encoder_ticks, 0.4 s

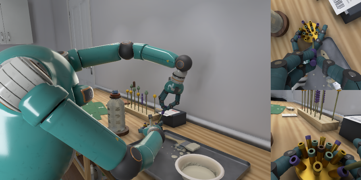R joints 57 13 -57 69 117 -24 3, 472 223 33, 13 97 -22, 98 -10 14, 72, tips 0 -32 147, 12 75 147, -12 39 147. L joints 114 32 -99 63 -73 99 43, 534 125 171, -19 35 -92, 97 -9 -23, 1, tips 0 9 145, 12 -11 146, -12 -7 146. Torso joints 456. Base. Camera 211 -711 447, 20 96 -21, 98 -21 -3
2700,2200,1399,2832,3376,1775,2079,72,0,-32,147,12,75,147,-12,39,147,3342,2411,926,2761,1219,3171,2532,1,0,9,145,12,-11,146,-12,-7,146,456,0,0,2048

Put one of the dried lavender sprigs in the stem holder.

2700,2200,1399,2832,3376,1775,2079,57,0,-17,144,12,75,147,-12,19,144,3339,2405,924,2755,1216,3169,2532,0,0,5,143,12,-6,144,-12,-7,146,456,0,0,2048
